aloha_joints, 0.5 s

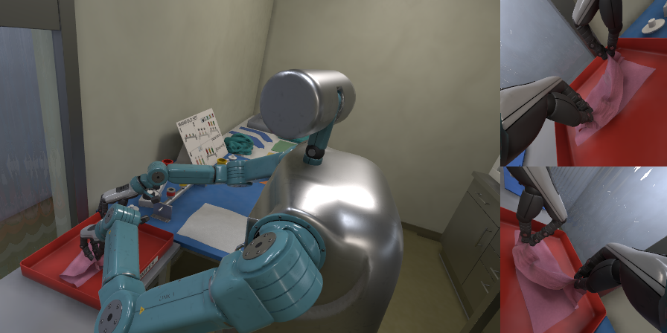R joints 54 25 -55 71 57 -39 -7, 626 -101 88, 20 16 -97, 75 61 26, 0, tips 14 39 125, 22 50 125, 4 49 127. L joints 49 8 -57 78 10 -71 50, 569 21 60, 7 -1 -100, -99 10 -7, 0, tips 15 -39 125, 21 -49 125, 4 -48 125. Torso joints 382. Base. Camera 47 558 724, 19 -89 -41, -94 -28 17
[0.850, 0.139, -0.993, 1.367, 0.179, -1.233, 0.870, 0.00, 0.015, -0.039, 0.125, 0.021, -0.049, 0.125, 0.004, -0.048, 0.125, 0.951, 0.436, -0.963, 1.239, 0.997, -0.682, -0.121, 0.00, 0.014, 0.039, 0.125, 0.022, 0.050, 0.125, 0.004, 0.049, 0.127, 0.382, 0.000, 0.000, 0.000]

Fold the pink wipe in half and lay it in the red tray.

[0.853, 0.144, -0.989, 1.375, 0.189, -1.234, 0.858, 0.00, 0.019, -0.074, 0.108, 0.018, -0.026, 0.114, 0.005, -0.038, 0.119, 0.951, 0.436, -0.964, 1.239, 0.998, -0.682, -0.121, 0.00, 0.020, 0.075, 0.108, 0.019, 0.030, 0.115, 0.005, 0.036, 0.119, 0.382, 0.000, 0.000, 0.000]
